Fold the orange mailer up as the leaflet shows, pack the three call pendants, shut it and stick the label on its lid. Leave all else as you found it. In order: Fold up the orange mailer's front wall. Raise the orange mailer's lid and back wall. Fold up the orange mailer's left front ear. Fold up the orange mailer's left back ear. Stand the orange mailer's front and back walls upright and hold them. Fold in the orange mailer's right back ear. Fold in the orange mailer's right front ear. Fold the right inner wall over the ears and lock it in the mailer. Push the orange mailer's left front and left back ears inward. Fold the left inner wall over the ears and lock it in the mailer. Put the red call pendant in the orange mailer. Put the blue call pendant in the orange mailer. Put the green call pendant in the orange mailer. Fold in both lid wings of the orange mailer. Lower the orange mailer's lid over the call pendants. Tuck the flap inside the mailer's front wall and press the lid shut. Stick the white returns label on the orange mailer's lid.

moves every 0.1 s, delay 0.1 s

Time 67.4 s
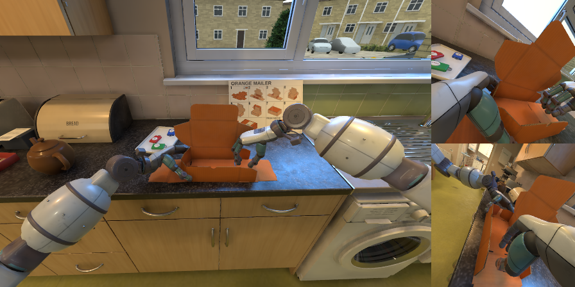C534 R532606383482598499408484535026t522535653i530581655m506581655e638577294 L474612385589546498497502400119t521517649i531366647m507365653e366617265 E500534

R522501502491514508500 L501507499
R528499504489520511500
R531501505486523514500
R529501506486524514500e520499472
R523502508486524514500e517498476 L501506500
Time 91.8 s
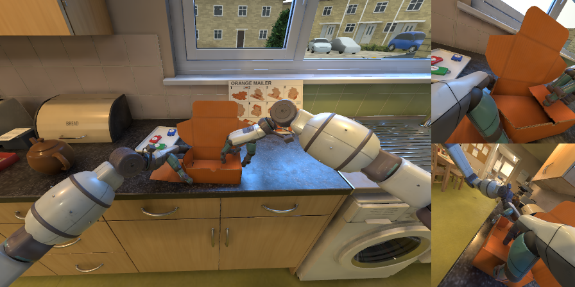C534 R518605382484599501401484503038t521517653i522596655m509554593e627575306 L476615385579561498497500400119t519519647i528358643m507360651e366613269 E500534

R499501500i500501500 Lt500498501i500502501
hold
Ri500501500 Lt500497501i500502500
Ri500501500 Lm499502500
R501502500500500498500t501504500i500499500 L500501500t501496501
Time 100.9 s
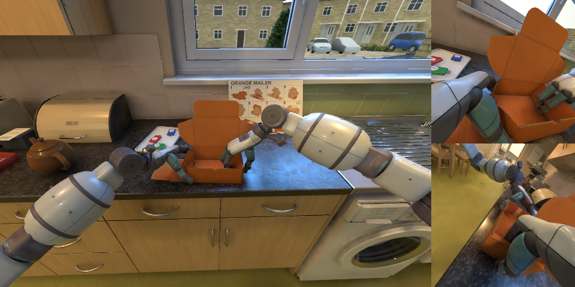C534 R523615382500600500400500504027t523534653i527581654m506582650e626574306 L476615384579561498497500400119t520517648i528359643m506361651e366614269 E500534

Rt504525493i503486495m501487494 Lm499505501
Rt503524493i502486495m501487493
Rt502524492i501486494m501488493 Lt501497501
Rt500524491i500486494m500488492
Rt500525490 Li501501501
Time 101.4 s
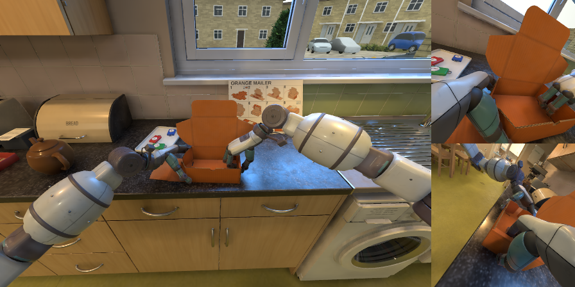C534 R523615382500600500400500504003t525546652i532569650m506569645e626574306 L475614385579561498497500400119t517517647i528359643m506360650e366613269 E500534

Lt502497501
Lt503497501m500506501
Li500502501
hold
Rt497505497i500505500m499508504 Lt503497502m500506502
Rt495488500i500507500m500509501
Ri499507500 Li501502501m501506502
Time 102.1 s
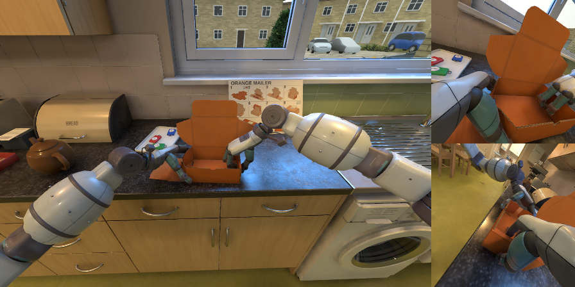C534 R523615382500600500400500504010t523543651i532573650m504574647e626574306 L475614385579561498497500400119t520519648i528359643m506361650e366613269 E500534

Rt497485500i498507499m500508500
Rt499494500i498507499m499510502
Rt500503500i500507499m499510502 Lt499496501
Rt500508500i503507499 Lt498495501
Ri505508500 Li499501500
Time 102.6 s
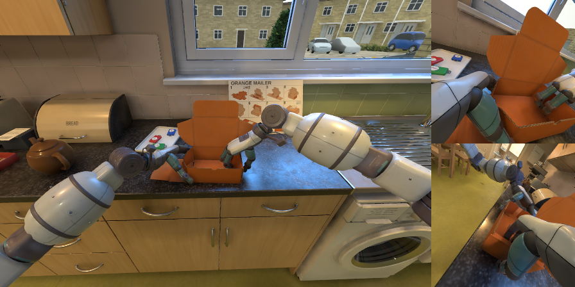C534 R523615382500600500400500504031t520533652i531584649m504587648e626574306 L476615384579561498497500400119t521519648i529360644m507361651e366614269 E500534

Rt501504500i506509501 Lt498495501m499505501
Rt502504500i506507502
Rt503508499i501500502m499499500
Rt504510497i497495500 Lt499495501i500500501
Rt504510497m499498500 Lm499504501
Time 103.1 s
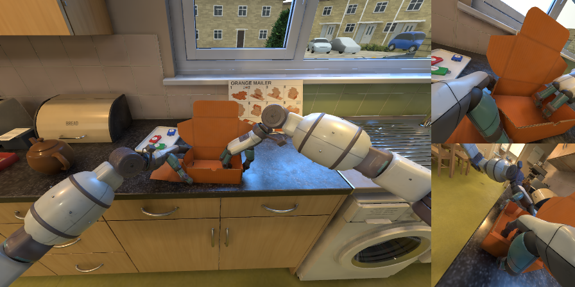C534 R523615382500600500400500504029t523540652i537591651m503589648e626574306 L476615384579561498497500400119t518518647i528360643m506361651e366613269 E500534

Rt504507497i497496499m500497500
R499500500i497495500 Li500501500
Rt502504498i497493500m501499500
Lt502496501
Rt500496502i502501500m500502500
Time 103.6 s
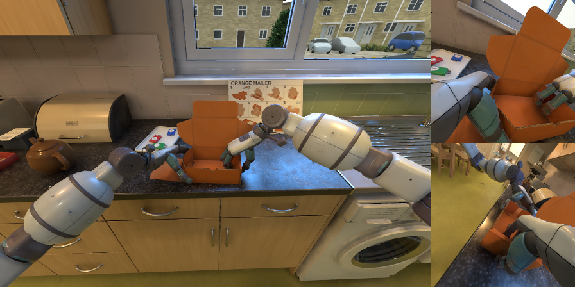C534 R523615382500600500400500504023t525542650i532585651m503586648e626574306 L475614384579561497497500400119t517518647i528359643m506361651e366613269 E500534

Rt500495502i504504499 Li500501500
Rt500496502i505506499
Rt500499501i504505499 Lt501496501
Rt500501500i501502499
Ri498499500
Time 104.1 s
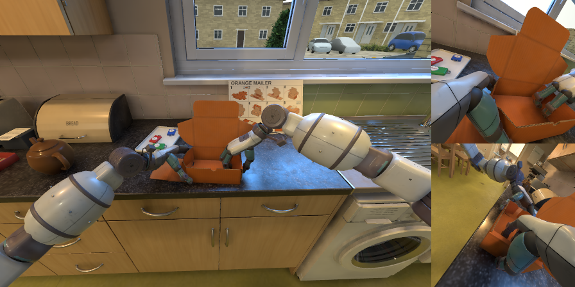C534 R523615382500600500400500504032t525537653i537591649m503589648e626574306 L476615384579561498497500400119t519517647i528359643m506361651e366613269 E500534

R500498500i496497501m501499499
R500491499t500502499i497497501
R500482499t501504498i498496501 Lt501497501
R500477498i498494500
R500476498t501504498i499493500m500500501
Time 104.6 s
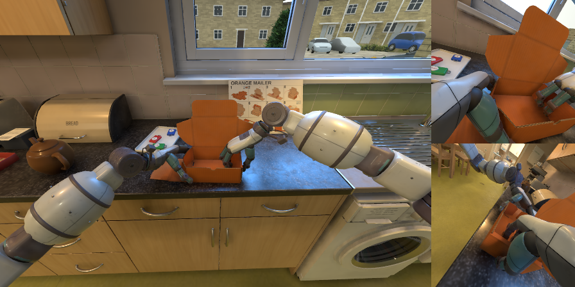C534 R523610382500600500400500504029t525539652i534588651m504588647e626572307 L476614384579561498497500400119t520518648i528359643m506361651e366613269 E500534

R500476498t501505498i499493499 Lt499497501i501502501
R500476498t501507498i500496499 Lm499505501
R500476498t501508497i501501498e501486503
R500479498t501508498i503505499
R500486499 Lt499496502
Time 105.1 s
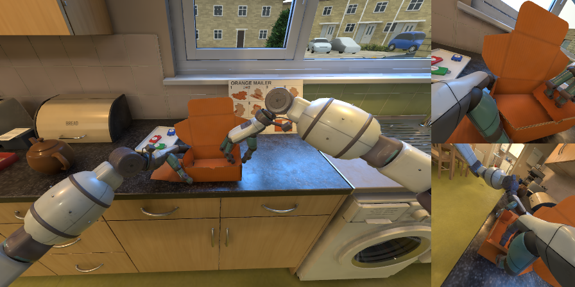C534 R523599381500600500400500504022t526543650i533584650m504588648e627566308 L476615384579561498497500400119t520519647i528359643m506361651e366613269 E500534

Rt498493503i500503501
Rt498488504 Lt499495502
Rt498489504i497496502m500499502
Rt499497501i496494501 Lt500494501
Rt500501500i496493501m500499501
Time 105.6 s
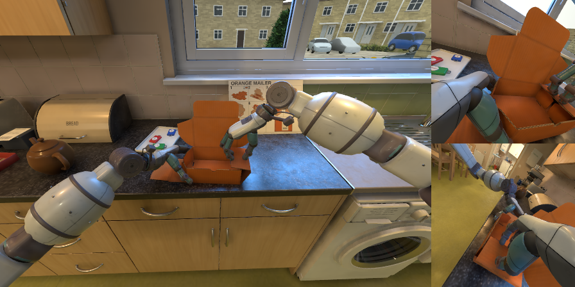C534 R523596381500600500400500504030t524536653i532584651m504587650e627566308 L476615384579561498497500400119t519519648i529360643m506361651e366614269 E500534

Rt500502499i497496501
Ri499501501
Ri503507501 Li499501501
Ri505508500
Rt497494501i493505502m504470467
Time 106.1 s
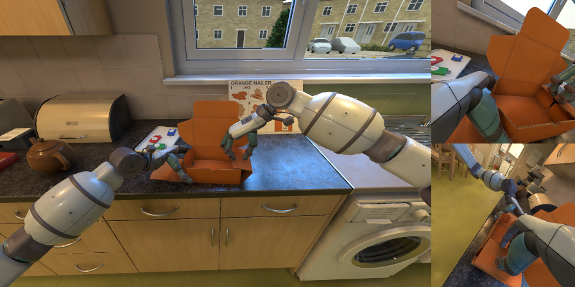C534 R523596381500600500400500504028t525538652i532586652m504587650e627566308 L476615384579561498497501400119t519518647i528359643m506361651e366614269 E500534

Ri490500502m505468443
Ri491497502
Rt499504499i497500500 Li500502500
Rt501513497i501491498
Rt499499500i500498500
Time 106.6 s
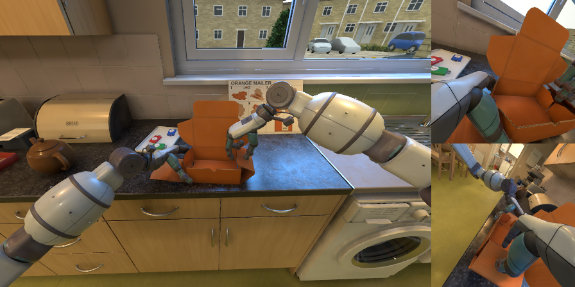C534 R523596381500600500400500504016t522534653i522587654m509555594e627566308 L476615385579561498497500400119t519518647i528360643m506361651e366614269 E500534

Rt499494501
Rt499496501i499503501 Lt501495502
Rt500497500i500501500
hold
Rt500498500 Li500501500m500505501
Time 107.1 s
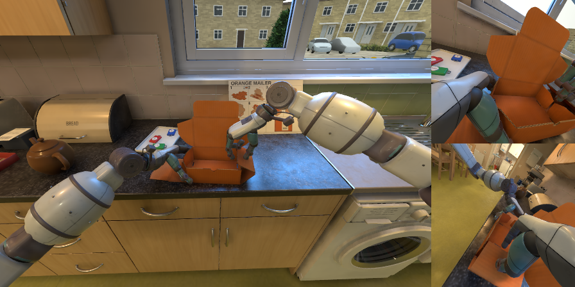C534 R523596381500600500400500504017t521532653i523585654m509555593e627566308 L476615385579561498497501400119t519518648i528360643m506361651e366614269 E500534

hold
Lt500494501
Li500500501
hold
Lm500504502
R500499500t500497500i499502500
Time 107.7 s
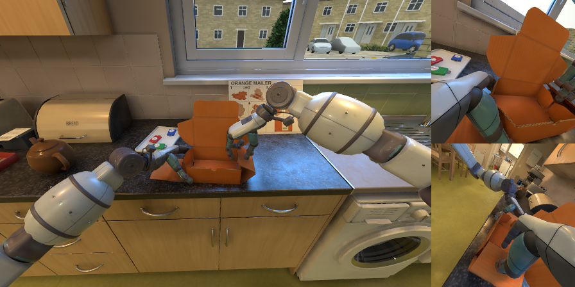C534 R523596381500600500400500504018t521532653i523585654m509555593e627566308 L476615384579561498497500400119t519517648i528358643m507360651e366614269 E500534

R504493500500500506500t500493500i499506500
R508486500500500513500t501490500i499509500 Lt499496501m499505501
R514487500500500518500t500493500
R517492499501500519500 Li500502501
R519500499501500520500 Li500502500m499506501
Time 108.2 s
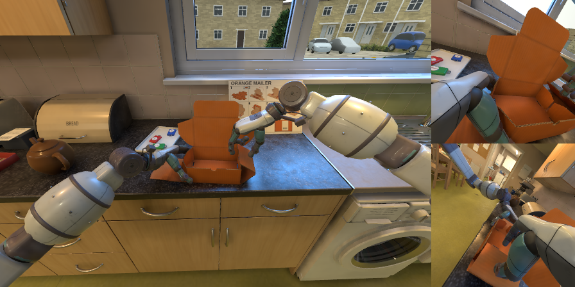C534 R527592381476597501403476504032t521522653i522594655m509555593e633571301 L476615385579561498497500400119t519517648i528359643m506360651e366614269 E500534

R519504500500500520500 Lt499497501
R519508500500500519500e513524475 Li500502500
R519510500500500519500e511524475
R517513499501500519500e508527476
R515516500501500519500e503531478
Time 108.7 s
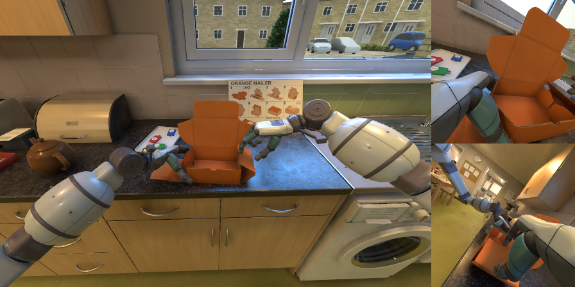C534 R535595380449586502414449504032t521522653i522594654m509555593e639584289 L476615385579561498497500400119t518518647i528360643m506361651e366614269 E500534

R511518500500500519500e498533480
R508518500500500519500e494533483
R504519500500500519500e490535485 Li501501501
R501518500501500518500e487534488 Lm499505501
R490512501500500510500e489520497
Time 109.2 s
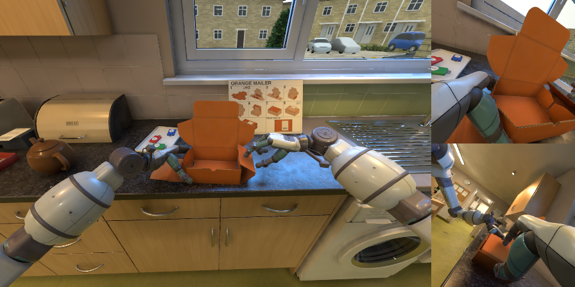C534 R537602380425566503434425503032t521522653i522594654m509555593e636600280 L476615385579561498497500400119t518518647i529360643m506361651e366614269 E500534

R480504501500500499500
R477497501500500488500
R481497500500500482500
R486496500499500480500
R487497500499500480500
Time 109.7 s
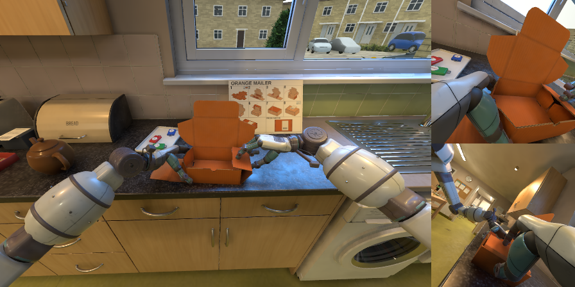C534 R529603380437577502423437503032t521522653i522594654m509555593e636594286 L476615385579561498497500400119t518518647i529360643m506361651e366614269 E500534

R487498501499500480500e501468520
R487499501500500480500 Li500501501
R487500501500500480500i499501500 Li500501501
R487502500499500480500 Li500501500
R486505500499500480500 Lt500496502i500501500
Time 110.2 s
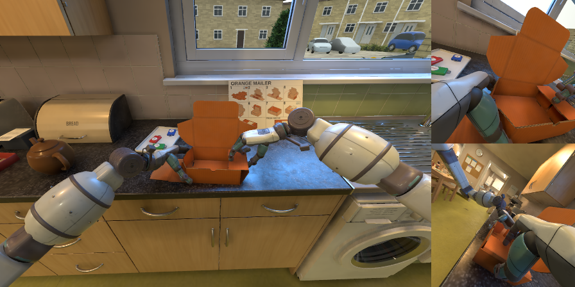C534 R524603381466594501406466504035t521520653i521596654m509555593e634580297 L476615385579561498497500400119t517518647i528359643m506361651e366614269 E500534

R486507501499500479500i500499500
R487510501499500479500t501508499i501496500m500499499e483476525
R486514501499500478500t501516499i501492500m500499496e481477525
R486518500499500477500t502523497i502487499e477479526 Lt501495501
R487522500498500477500t502529496i502486499m500500496e474483526
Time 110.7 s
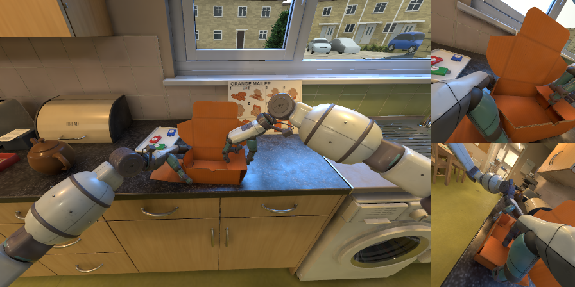C534 R519602382495600501400495505039t522512654i523587652m509554590e626568309 L475615385579561498497500400119t517518648i528359643m505360650e366614270 E500534

R491524500498499482500t502536494i502485498m500500496 Lm500506501
R495525500498499487500t501543492i502483498m500500496 Lt502496501
Rt501546492m500500496 Lm501506501
Ri502484499m500500496 Li501502501m501507501
Rm500500496 Lt502497501
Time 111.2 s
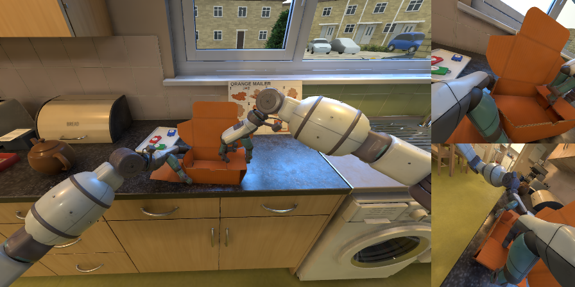C534 R518602382503600501400503505043t523506654i523584650m509554583e623566312 L475615385579561498497500400119t517517648i528358643m506360650e366614270 E500534

R500523499498500494500 Lm501507502
R504520498499500501500m500501497 Li501503501
R509517497499500507500 Lt502497501
R512515497499499511500 Lt502497501m500507502
R512512497499499513500t503536494i503481496m500501499 Lt502497501
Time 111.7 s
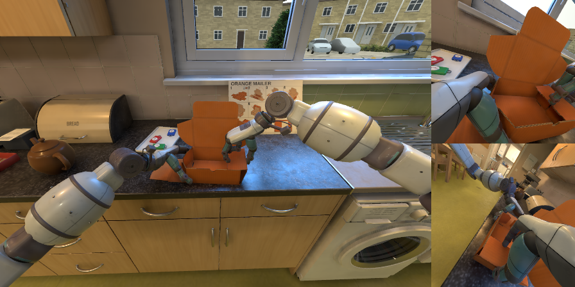C534 R521602381489599501401489505034t520519653i522592654m509555580e629571305 L475615385579561498497500400119t518518647i529360643m507361650e366614270 E500534

R512508497500500515500t503526496i503482496m500501499 Li500502501
R512504496500500517500t502516498i502485498e516520476
R514500496500500519500t502509499i502487498m500500499e516519475
R512498497500500520500t501507500i501488499 Li499501500
R508499499501500520500t500507500i501489499 Li499500500
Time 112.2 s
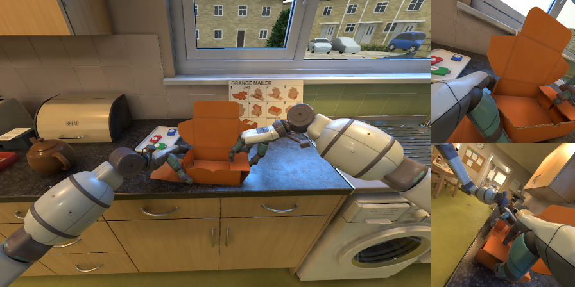C534 R527601379458591502410458505034t521522653i521596655m509556578e637580293 L476615384579561497496500400119t518518647i529361643m507362651e366613269 E500534

R501501500501500516500 Lm499505501
R495503500i501490499
R490503500i502491499
R487505500500500499500 Lt502496502
R486506500500500498500t501512499i502489499
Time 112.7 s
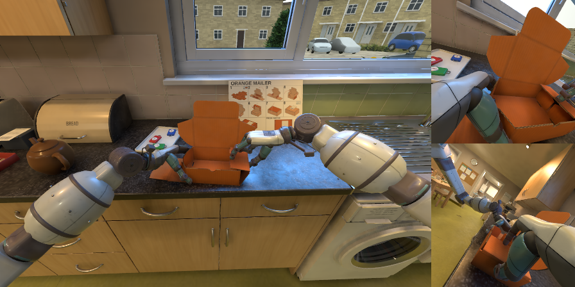C534 R524602380450586503414450505030t521524653i522592654m509556578e636586291 L475615385579561497496500400119t518519647i528360643m506362651e366613269 E500534

R487505500500500497500t501507499i500495499 Li499500500
R489504500500500496500t501504500i500498500m500500501 Li500499500m499504501
R489504501500500495500t501502500m500500502e495493509 Lt502494502
R489505500499500496500t501502500i500500501m500499503e495494508 Li501500500
Rt500501500i499502501m500499504e497497505 Lt502493502
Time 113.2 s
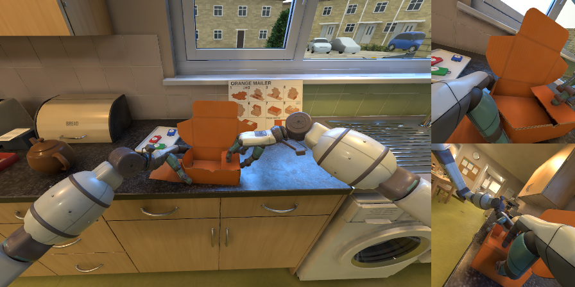C534 R519604380457590502410457506024t521526653i523587654m509555581e634584295 L475615385579561498497500400119t517519647i528358643m505361651e366613269 E500534

Ri499503500m500499505 Lm501504501
R497504500t501503500m500499505
Rt501503500m500500505 Li501502501
Rt501503500m500500504
Rt501503500m500500503 Lt503493502
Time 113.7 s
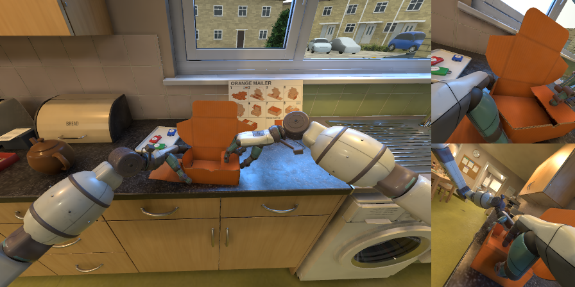C534 R519604380457590502410457506027t521524653i522590654m509554588e634583295 L475615385579561498497500400119t517519647i528359643m506361651e366613269 E500534

R497503500500500500500t501505499i500499500m500500502
R497504500500500496500t501508499i500495500 Lm501504500
R497505500500500490500 Lt503493502
R496505500499500487500m500500499
R496505499499500485500 Lt504493502
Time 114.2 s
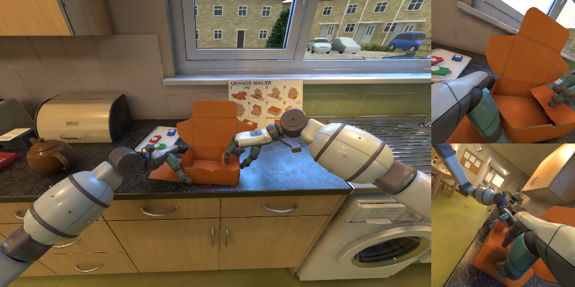C534 R519605380468595502406468506023t521527653i522587654m509554589e633579298 L475615385579561497497500400119t518518647i528359643m506361650e366613269 E500534

R497505499499501485500 Li500503501m501504501
R498505499499501485500t501507499
R498506499499500486500t501508499i500496499m500500499 Lm500504502
R499507500499500487500t502509499i501495499
R500508500499500488500t502509499i501494499m500500499e492486512 Lt504494503
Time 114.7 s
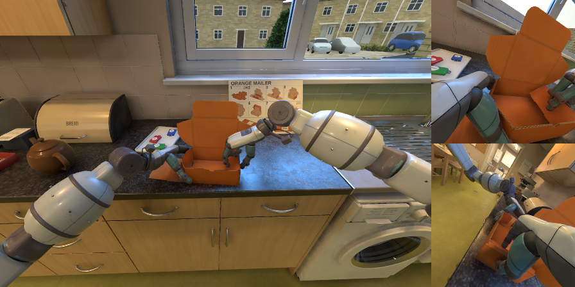C534 R519607379492600501401492507018t521530652i523583654m509554588e629571305 L475615385579561497497500400119t518518647i529359643m507360650e366613269 E500534

R500508500499500488500t502509499i501495499m500500499
R500508500499500488500t501510499i501494499m500500499 Lm500505501
R500508500499500489500t501510498i501494499m500500498
R501506500499500493500t501511498i501494499
R502505499t501512497i501494499 Lt503493502
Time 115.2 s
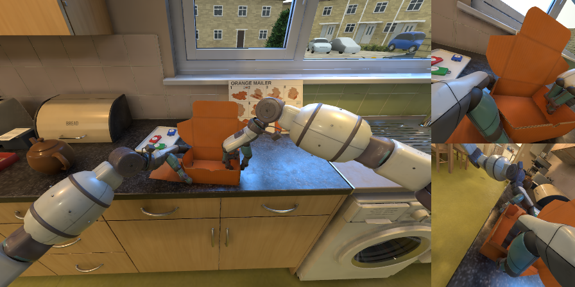C534 R521610379510599499401510507007t522537652i524576652m509554585e625566310 L475615384579561497496500400119t519518648i529359643m507361651e366613269 E500534

R502504499t501512498i501494499m500501499
R502504499t501512497i501493498 Li499502501
R502504499500500501500t501513497i500493498m500500499
R503505499t502514496i501492498
R504505499t502515496m500499499
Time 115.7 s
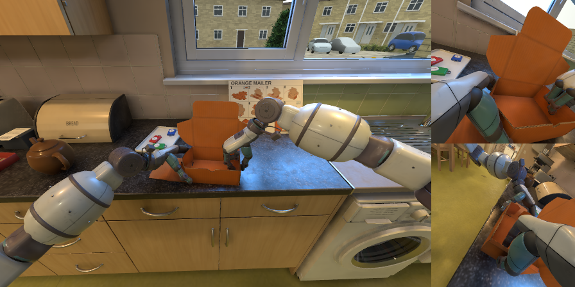C534 R522610379510599499401510507003t522540652i525571652m509556584e626566309 L476614385579561497496500400119t520518648i528360643m507361651e366613269 E500534

R504505500500500502500t502517496i501492498m500499498 Lt501493502m499505501
Rt502518495i501492497
R503506500t502519495i501491497 Li500501501
R502506500t502519494i501490496m500499499 Lt500494502
Rt503520494i502488496m500499499
